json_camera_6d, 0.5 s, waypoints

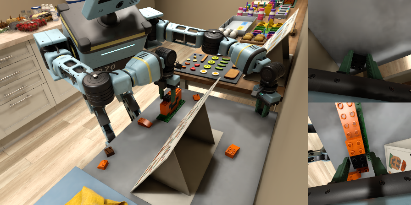R 63 -21 981, 8 81 58, 84 26 -48, 48. L 495 44 967, 7 81 58, -32 -54 78, 32. Base. Camera 652, -8 -81 -58
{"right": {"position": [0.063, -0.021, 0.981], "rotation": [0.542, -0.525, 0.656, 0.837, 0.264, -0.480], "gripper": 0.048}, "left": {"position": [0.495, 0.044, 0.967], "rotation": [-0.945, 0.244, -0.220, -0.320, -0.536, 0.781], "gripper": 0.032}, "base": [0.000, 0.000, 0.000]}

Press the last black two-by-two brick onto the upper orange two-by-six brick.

{"right": {"position": [0.043, -0.029, 0.949], "rotation": [0.584, -0.511, 0.631, 0.808, 0.290, -0.512], "gripper": 0.048}, "left": {"position": [0.462, 0.017, 0.957], "rotation": [-0.932, 0.265, -0.248, -0.355, -0.526, 0.773], "gripper": 0.000}, "base": [0.000, 0.000, 0.000]}
